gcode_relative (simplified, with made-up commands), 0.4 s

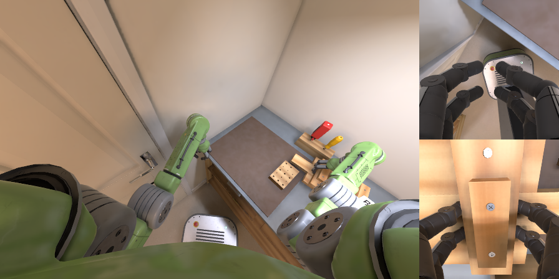R 423 -583 52, 2 2 -100, 61 80 3, 56, tips 18 -35 146, 18 37 146, -18 37 146, -18 -35 146. L 445 85 120, 0 1 -100, -25 -97 -1, 14, tips 18 15 147, 18 -15 147, -18 -15 147, -18 15 147. Base. Camera 104 3 793, 55 6 -83, 10 -100 0

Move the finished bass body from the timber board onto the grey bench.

T1 G91 G1 X0.0 Y0.6 Z-8.4 A0.0 B0.0 C0.0 S41.5
T2 G91 G1 X0.0 Y0.0 Z0.0 A0.0 B0.0 C0.0 S14.1
